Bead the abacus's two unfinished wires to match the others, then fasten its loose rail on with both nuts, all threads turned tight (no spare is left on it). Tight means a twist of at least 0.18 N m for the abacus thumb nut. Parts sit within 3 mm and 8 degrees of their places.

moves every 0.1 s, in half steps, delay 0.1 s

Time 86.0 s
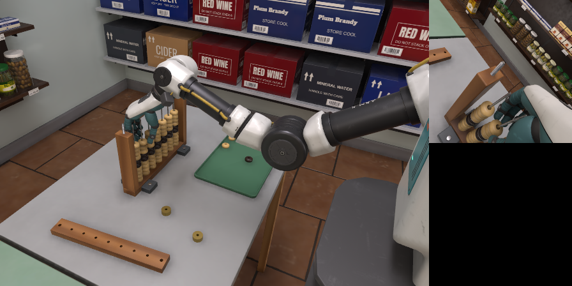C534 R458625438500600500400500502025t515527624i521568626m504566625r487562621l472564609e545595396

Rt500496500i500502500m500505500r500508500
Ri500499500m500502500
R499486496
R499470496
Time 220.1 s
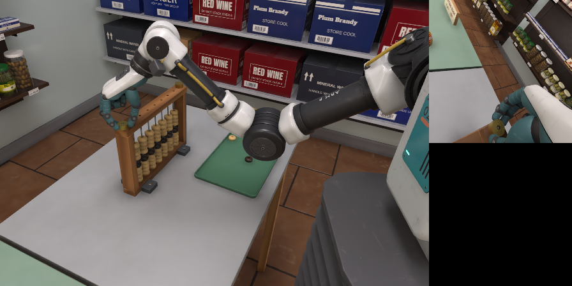C534 R451603422500600499401500488018t515531624i524563625m507564626r490540563l479540557e536599410

R501498496502626498500t502513496r500500497l500500498
R501498496502626498500r500500497l500500498
R501498496502626498500
R501498494502624498500t503513496r500501497l500501498
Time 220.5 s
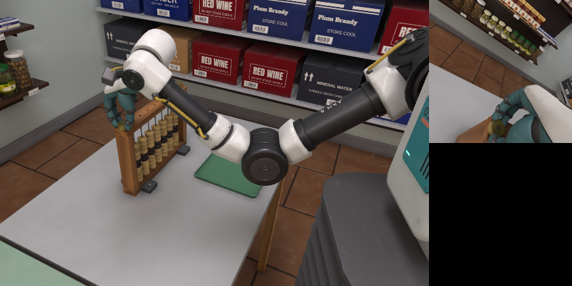C534 R451603422499600499425500566018t515530624i524563625m507564626r490540559l479540554e533601391

R501496494502612498500
R501496496502586498500
R501496496502554498500m499491497r500501499l500501498
R501496496500526498500t502511497i499494498m499492497
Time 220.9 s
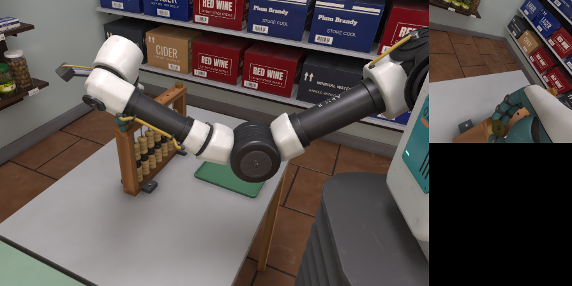C534 R450603422499600500486500599018t515530624i524563625m507563626r490541557l478541552e525591382

Rt501509498i499496499m499493498
Rt501510497i499495498r499501499
Rt502512497i499494498m500492497
R503496495t502511497m500493497
Rt501504499i499498500m500497499
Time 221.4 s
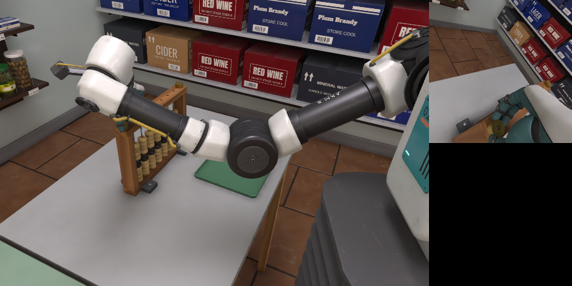C534 R450603422500600500489500599018t516530624i524563625m506564626r490542556l478542551e524589382

R501494496t500499500i500501500m500501500r501499500
R501494496500486500500t500497500i500503500m500503500
R503494495500470500500t500496500i500503500m500503500
R504496497500436500500
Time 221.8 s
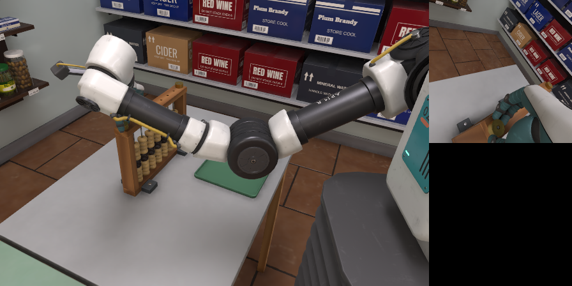C534 R451603422500600500481500598024t516528624i524567625m506567626r491542556l478542551e525591382

R504498499500404500500
R504498499500382500500
R504496501500376502500
R502496500500376502500
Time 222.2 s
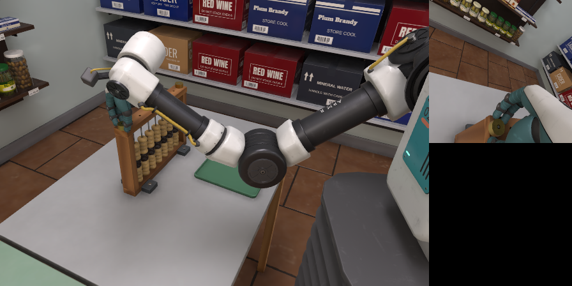C534 R451603422501600500429501570026t516526624i524568626m506568626r491542556l478542551e530598386

R502496500500378500500
R502496500500378500500m500501500r500499502l500499501
R502496500498378500500r500499506l501498505
R502496500498376500500
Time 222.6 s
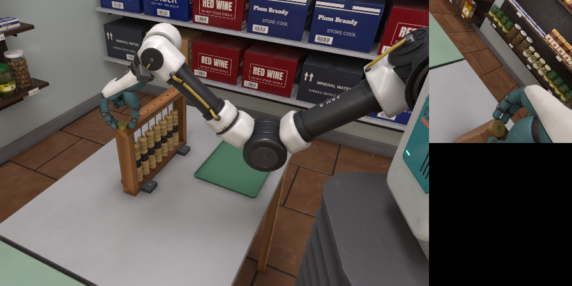C534 R451603422500600501401501486027t516526624i524568626m506568626r491541558l478541552e536600407

R502496500498376500500t499502500i500497500m500496499r499500508l501498507
R502496500498396500500t499504500i500494500m500494499l500499505
R502496500498426500500i500494500m500494500
R504498497498470500500t500504500i500494500m500499500
